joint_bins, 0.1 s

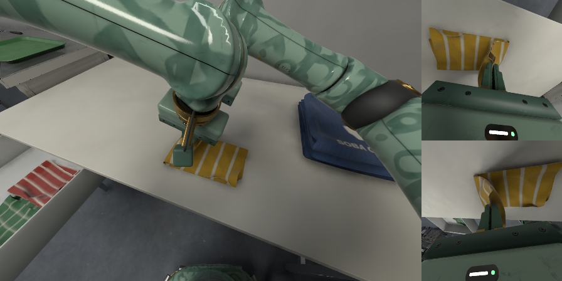R joints 104 15 -69 90 133 -113 -48, 527 21 941, -6 33 -94, -35 -89 -29, 2. L joints 144 12 -106 117 137 -100 108, 439 52 941, 26 22 -94, 30 91 30, 2. Torso joints 170. Base. Head 0 50. Camera 224 0 1196, 64 0 -77, 0 -100 0

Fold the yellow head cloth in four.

123 134 129 136 124 130 127 2 125 121 127 125 127 129 132 4 128 128 128 128 128 128
